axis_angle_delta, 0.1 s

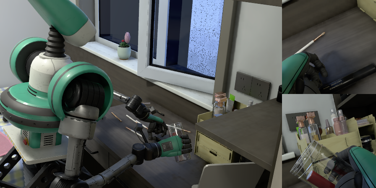R 501 -187 94, 86 33 -38, 49 -71 50, 28, tips 15 20 123, 21 67 124, 5 59 124, -12 64 121, -27 78 109. L 527 -4 10, 2 -25 -97, -100 -9 0, 20, tips 17 -22 107, 17 -71 107, 6 -44 74, -10 -41 66, -21 -39 59. Base. Camera -364 -1079 781, 55 75 -37, 82 -58 3

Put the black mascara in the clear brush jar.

right position: 0.0 0.0 0.0; gripper: 1.3; thumb: 0.1 2.9 -0.6; index: -0.1 -1.7 -0.4; middle: 0.0 -1.0 -0.4; ring: 0.1 -0.6 -0.2; little: 0.0 -0.2 0.0
left position: -0.1 -0.1 -1.1; rotation: 0.05 -0.50 -0.86 0.2; thumb: 0.0 0.0 0.0; index: 0.0 0.0 0.1; middle: 0.0 0.0 0.0; ring: 0.0 -0.1 0.0; little: 0.0 0.0 0.0
base: 0.0 0.0 0.0
